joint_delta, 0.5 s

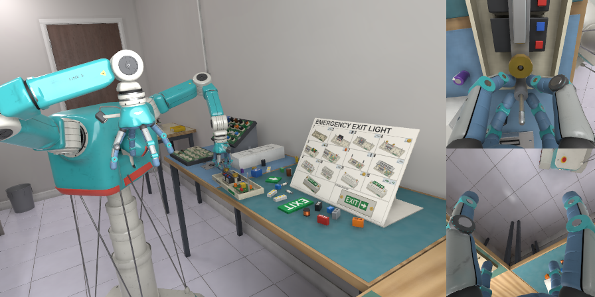R joints 96 95 -69 111 114 -101 -11, 383 -395 311, 0 1 -100, 64 77 1, 126, tips 0 -73 123, 72 0 123, 0 72 123, -72 0 123. L joints 103 66 -119 119 -86 53 -34, 393 277 54, -2 0 -100, -16 -99 0, 24, tips 0 19 123, 18 0 123, 0 -18 123, -19 0 123. Torso joints 376. Base. Camera 755 -1018 486, -26 94 -25, 97 23 -11

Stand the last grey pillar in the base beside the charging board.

L603570525520612589557518t500509500i510500500m500491500r491500500 B500500500
